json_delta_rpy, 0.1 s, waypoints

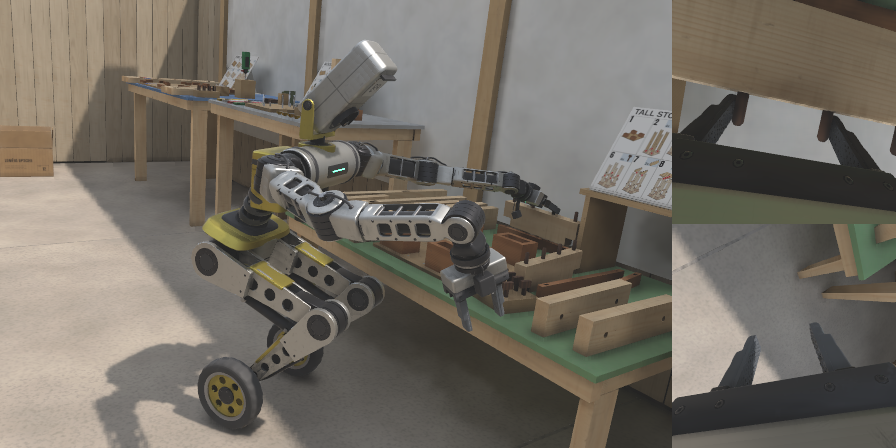R 623 -361 162, 21 35 -91, 65 65 39, 59. L 569 749 171, 49 76 -43, -84 54 0, 103. Base. Camera 816 -1405 595, -43 86 -26, 88 46 8

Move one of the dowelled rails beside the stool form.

{"right": {"position": {"x": 0.4, "y": -0.7, "z": 0.2}, "rotation": {"roll": -0.1, "pitch": 0.0, "yaw": 0.0}}, "left": {"position": {"x": -25.8, "y": -14.9, "z": 33.1}, "rotation": {"roll": 6.1, "pitch": -1.5, "yaw": -7.8}, "grip": 0.85}, "base": {"forward": 0.4, "left": -0.2, "turn_left": 0.0}}
